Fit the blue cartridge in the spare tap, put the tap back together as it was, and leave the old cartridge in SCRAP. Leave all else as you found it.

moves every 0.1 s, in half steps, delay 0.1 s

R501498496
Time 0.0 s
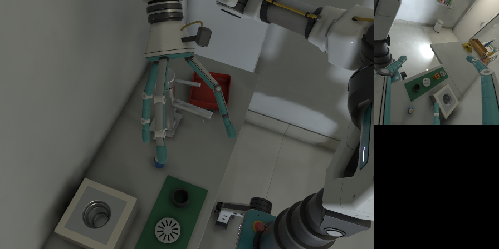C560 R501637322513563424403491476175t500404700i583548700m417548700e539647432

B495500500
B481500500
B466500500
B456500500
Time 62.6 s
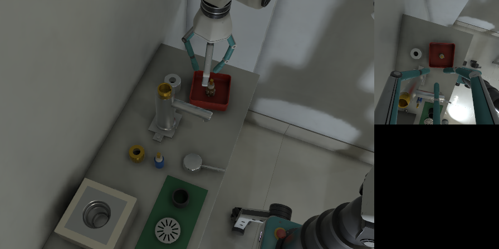C560 R514669383500600500579501439043t500473700i524514699m476514699e582606443

R433462385500512500500
R433474381500512500500
R433492381498512500500
R432512382498512500500e407494424
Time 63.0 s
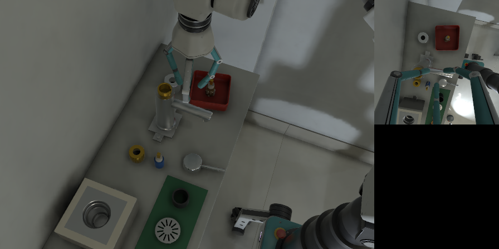C560 R503664364500600501575500434043t500473700i524514699m476514699e564600431

R436536390500510502500
R442562399500510502500
R454580419500508502500
R467592442500506502500
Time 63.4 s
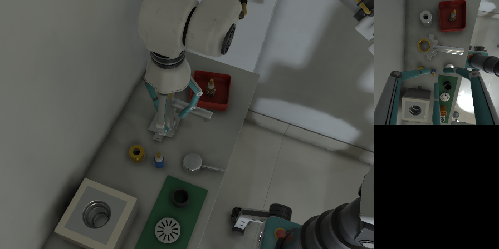C560 R494671349500600500571500430043t500473700i524514699m476514699e550603418

R482582465500504502500
R492562482e487532493
R498538491500502502500
R501520496
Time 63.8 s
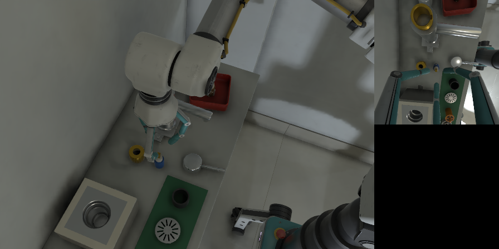C560 R490684343500600500570500428043t500473700i524514699m476514699e546608416

hold
R502504499
hold
hold
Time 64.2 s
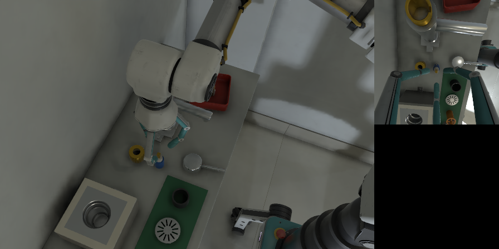C560 R490686343500600500569500428043t500473700i524514699m476514699e546609416

hold
R500518498
R499542498
R499568498
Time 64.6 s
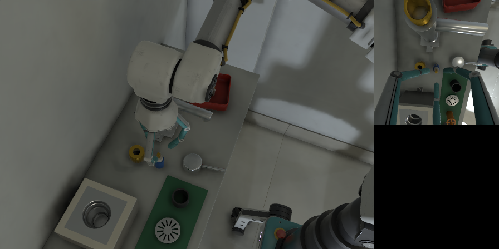C560 R490688344500600500569500428043t500473700i524514699m476514699e546611416

R499578498
R503566497
R503546497500500500500
R503524497e501510502
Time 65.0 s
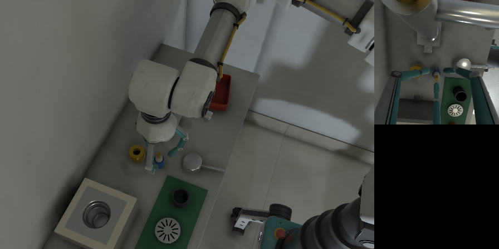C560 R490700343500600500569500428043t500473700i524514699m476514699e545617416

R500512498
hold
R500502498
hold
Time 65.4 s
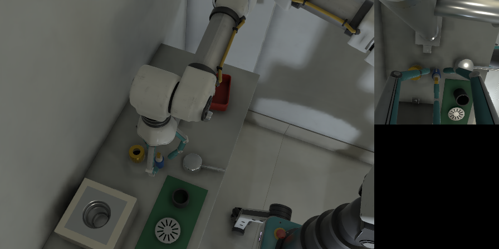C560 R490702344500600500569500428043t500473700i524514699m476514699e545617416

Rt500503500i498499500m502499500
Rt500509500i493496500m507496500
Rt500512500i490494500m510494500
Rt500506500i490494500m510494500
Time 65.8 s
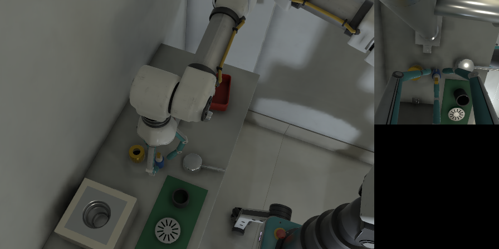C560 R490702343500600500569500428028t500481700i518510699m482511699e545617416

Rt500505500i496498500m504498500
Rt500502499
Rt500509497i492496497m509495497
Rt500514495i483491493m517490493
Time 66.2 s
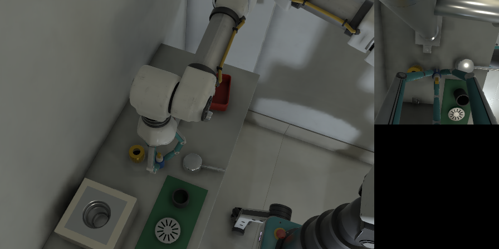C560 R490702343500600500569500428021t500485699i515509699m484509700e545617416

Rt500517494i479488491m521487491
Rm521487491
Rt500515495
Rm521488491
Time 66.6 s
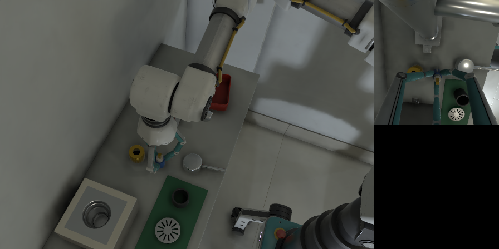C560 R490702344500600500569500428019t500486698i514508699m485509699e545617416

hold
hold
R501476496500504500500
R502450499500512500500
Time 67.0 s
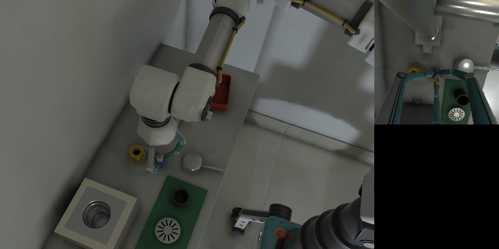C560 R490700343500600500568500427019t500486699i514508699m485509699e545617416

R502416500500536500500
R503394505500558500500
R502384511500580500500e515436506
R502384517502590500500e517430504
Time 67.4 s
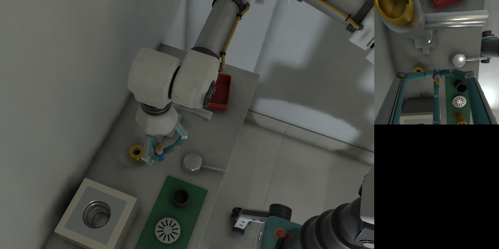C560 R490686344500600500547500412019t500486699i514508699m485509699e547610417

R504392526502596499500
R506400532500596498500
R506408543500596500500e535444519
R508416553500598500500e541448525
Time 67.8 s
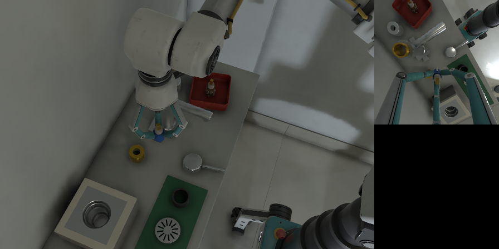C560 R490670350500600500494500400019t500486699i514508699m485509699e551599418

R509422566500598500500e548452530
R510432579500596500500t500514495i479489491m521488491e553460536
R511450591500588498500
R512468596500578498500
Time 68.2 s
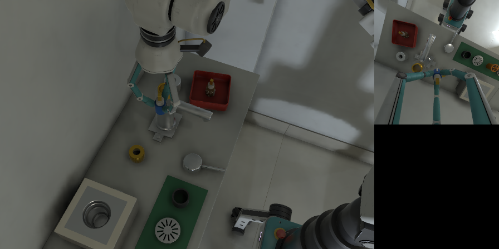C560 R492658362500600500443500418019t500486698i514508699m485509699e560592424

R510486579500558498500
R507496555502536500500
R504502528502518500500
R501502513502508500500
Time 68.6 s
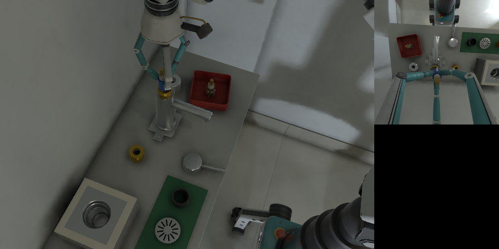C560 R493657374500600500424500435019t500486698i514508699m485509699e565592429

R501500502
hold
hold
Rt500514496m522489491
hold
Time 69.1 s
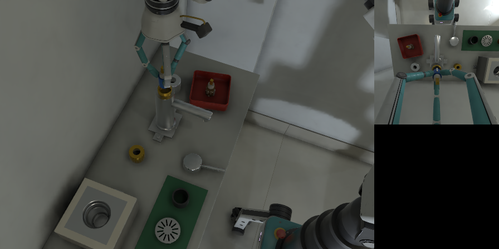C560 R493657374500600500423500437019t500486698i514508699m485509699e566592429

hold
R502506499497498503500
R504514499497494505500
R506522501497494505500i478490492m522488491
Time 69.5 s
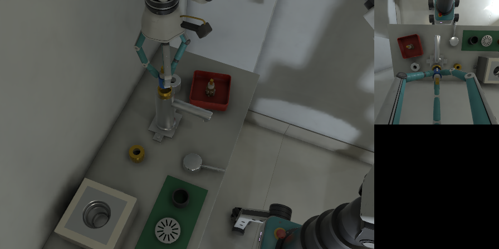C560 R493658374500600500423499436019t500486699i514508699m485509699e567593430

R504524499
R502524499
R501524496
R500522498
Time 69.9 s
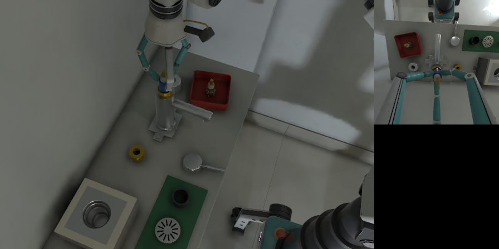C560 R493662375498600498425497434019t500486699i514508699m485509699e567595431

R500524498
R500522498
R501520496
R501514496
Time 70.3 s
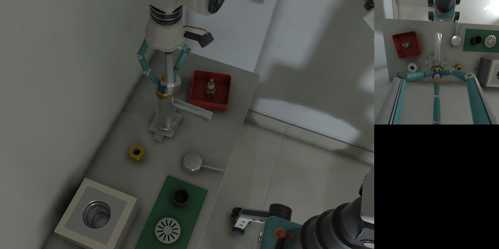C560 R493666375498600498425497434019t500486699i514508699m485509699e567597432

Re503502503
hold
R500506498
hold
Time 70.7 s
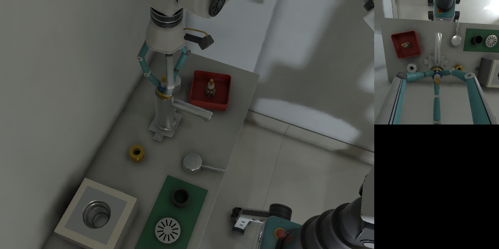C560 R493666375497600498425497434019t500486699i514508699m485509699e567597432

hold
R500502498t500507498i489495496m511494496
R500498498t500499500i499500500m500500501
R500496498i501500500m499500500
Rt500498500i501501500m499501500
Rt500498500i501501500m498501500
